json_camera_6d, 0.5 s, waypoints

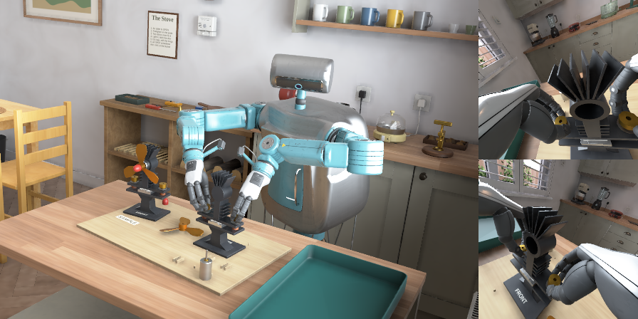R -100 134 1529, 33 93 16, -30 26 -92, 18, tips 15 30 124, 21 64 125, 4 63 125. L -9 159 1466, -41 86 31, 15 -28 95, 16, tips 16 -31 124, 21 -62 125, 4 -63 125. Base. Camera 707, 7 -95 -29
{"right": {"position": [-0.100, 0.134, 1.529], "rotation": [0.898, -0.253, -0.361, -0.295, 0.263, -0.918], "gripper": 0.018, "thumb": [0.015, 0.030, 0.124], "index": [0.021, 0.064, 0.125], "middle": [0.004, 0.063, 0.125]}, "left": {"position": [-0.009, 0.159, 1.466], "rotation": [-0.900, -0.436, 0.014, 0.149, -0.277, 0.949], "gripper": 0.016, "thumb": [0.016, -0.031, 0.124], "index": [0.021, -0.062, 0.125], "middle": [0.004, -0.063, 0.125]}, "base": [0.000, 0.000, 0.000]}

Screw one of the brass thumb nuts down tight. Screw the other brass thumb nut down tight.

{"right": {"position": [-0.099, 0.134, 1.528], "rotation": [0.442, -0.135, -0.887, -0.889, 0.068, -0.453], "gripper": 0.002, "thumb": [0.017, 0.047, 0.119], "index": [0.021, 0.052, 0.121], "middle": [0.004, 0.057, 0.122]}, "left": {"position": [-0.007, 0.160, 1.465], "rotation": [-0.515, -0.585, 0.626, 0.816, -0.113, 0.567], "gripper": 0.001, "thumb": [0.016, -0.051, 0.118], "index": [0.021, -0.049, 0.121], "middle": [0.004, -0.057, 0.123]}, "base": [0.000, 0.000, 0.000]}
